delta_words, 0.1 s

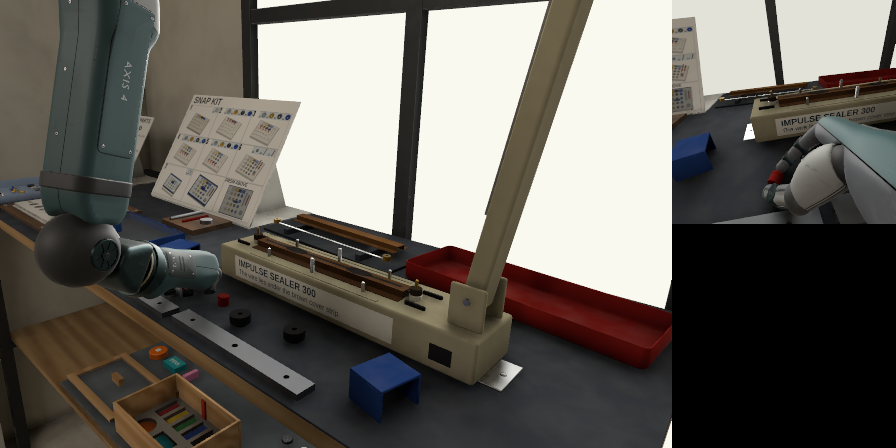R -209 296 647, -28 68 68, 92 -1 38, 9, tips 16 30 124, 16 64 125, 6 43 68. Base. Camera 310, 1 28 96, 100 -3 0

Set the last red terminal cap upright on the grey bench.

R right 0 tipaway 0 open 1t500499500i500501500m500500500 B500500500
